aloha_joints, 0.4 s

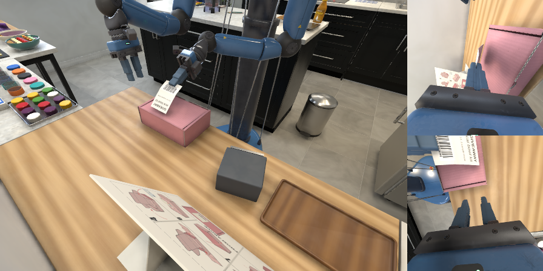R joints -1 21 94 16 -113 95, 552 -153 973, 2 26 -97, 100 3 3, 28. L joints -50 -6 104 -55 -60 154, 487 -22 960, 91 3 -42, -42 -1 -91, 0. Torso joints 749. Base. Camera 926 447 1293, -59 -44 -68, -61 79 2
[-0.871, -0.105, 1.810, -0.963, -1.045, 2.687, 0.00, -0.010, 0.364, 1.645, 0.285, -1.968, 1.666, 0.30, 0.749, 0.000, 0.000, 0.000]

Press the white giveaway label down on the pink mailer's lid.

[-0.874, -0.110, 1.762, -0.989, -1.016, 2.740, 0.02, -0.125, 0.341, 1.643, 0.272, -1.915, 1.766, 0.30, 0.749, 0.000, 0.000, 0.000]
